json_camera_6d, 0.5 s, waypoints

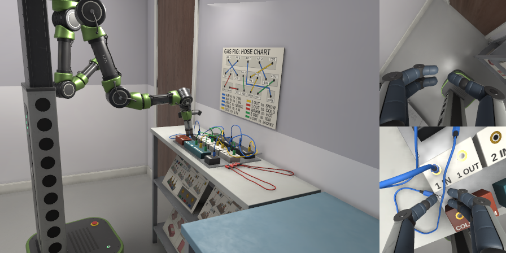R -1 42 1663, 14 96 25, 5 25 -97, 19, tips 0 -19 145, 12 18 146, -12 16 146. L -522 -223 1962, -13 83 55, 86 37 -35, 16, tips 0 17 130, 12 -16 131, -12 -16 130. Base. Camera 1334, 3 -97 -24
{"right": {"position": [-0.001, 0.042, 1.663], "rotation": [0.989, -0.148, 0.013, 0.050, 0.248, -0.967], "gripper": 0.019, "thumb": [0.000, -0.019, 0.145], "index": [0.012, 0.018, 0.146], "middle": [-0.012, 0.016, 0.146]}, "left": {"position": [-0.522, -0.223, 1.962], "rotation": [0.494, -0.428, 0.757, 0.860, 0.367, -0.354], "gripper": 0.016, "thumb": [0.000, 0.017, 0.130], "index": [0.012, -0.016, 0.131], "middle": [-0.012, -0.016, 0.130]}, "base": [0.000, 0.000, 0.000]}

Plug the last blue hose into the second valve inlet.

{"right": {"position": [-0.002, 0.046, 1.663], "rotation": [0.989, -0.146, 0.013, 0.049, 0.249, -0.967], "gripper": 0.010, "thumb": [0.000, -0.014, 0.145], "index": [0.012, 0.013, 0.147], "middle": [-0.012, 0.014, 0.147]}, "left": {"position": [-0.522, -0.223, 1.962], "rotation": [0.494, -0.427, 0.757, 0.860, 0.367, -0.354], "gripper": 0.016, "thumb": [0.000, 0.018, 0.130], "index": [0.012, -0.016, 0.131], "middle": [-0.012, -0.015, 0.131]}, "base": [0.000, 0.000, 0.001]}
